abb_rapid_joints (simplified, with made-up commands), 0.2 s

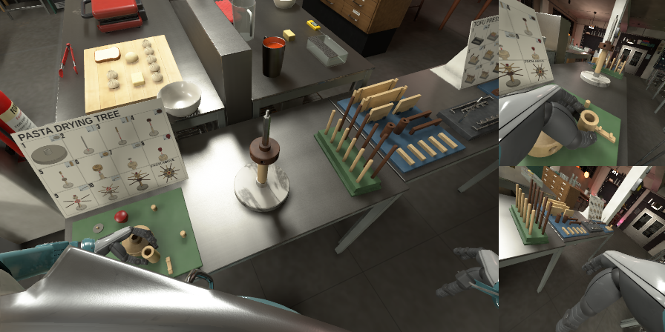R joints 19 80 -67 123 3 -52 114, 329 -378 194, 9 15 -98, 87 -50 0, 96, tips 15 -12 123, 21 106 124, 4 106 125. L joints -3 49 -52 44 -2 61 96, 213 353 55, -7 -83 -56, -100 8 0, 30, tips 15 -21 125, 21 -67 126, 4 -67 126. Torso joints 520. Base. Camera 89 20 768, 56 16 -81, 27 -96 0
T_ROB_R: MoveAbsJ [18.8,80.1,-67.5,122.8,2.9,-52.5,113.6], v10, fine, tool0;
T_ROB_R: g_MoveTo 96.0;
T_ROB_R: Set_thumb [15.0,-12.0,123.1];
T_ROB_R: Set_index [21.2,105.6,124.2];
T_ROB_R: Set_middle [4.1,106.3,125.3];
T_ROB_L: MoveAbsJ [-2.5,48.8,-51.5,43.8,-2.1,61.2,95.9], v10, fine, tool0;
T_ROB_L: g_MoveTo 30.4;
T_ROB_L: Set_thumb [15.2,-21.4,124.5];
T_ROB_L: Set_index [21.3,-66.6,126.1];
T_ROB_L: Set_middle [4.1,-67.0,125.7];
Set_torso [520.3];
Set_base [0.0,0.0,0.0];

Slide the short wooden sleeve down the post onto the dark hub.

T_ROB_L: g_MoveTo 13.6;
T_ROB_L: Set_thumb [16.2,-36.4,121.5];
T_ROB_L: Set_index [20.3,-57.5,123.0];
T_ROB_L: Set_middle [4.1,-64.0,123.7];
Set_base [0.0,-0.1,0.0];
